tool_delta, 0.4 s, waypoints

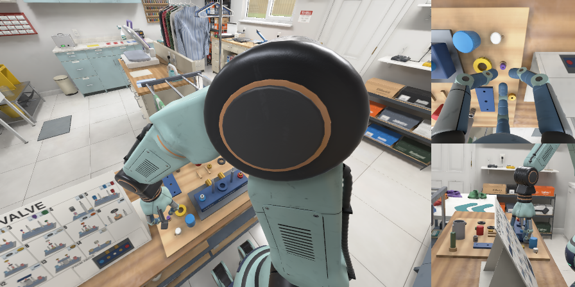R -187 550 204, 1 100 0, -100 1 -5, 24, tips 0 -19 147, 18 10 147, -17 10 147. Base. Camera 634, 0 69 72, 100 0 0

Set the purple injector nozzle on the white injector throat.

R500500551499500500499t500501500i500500499m500500500 B500500500
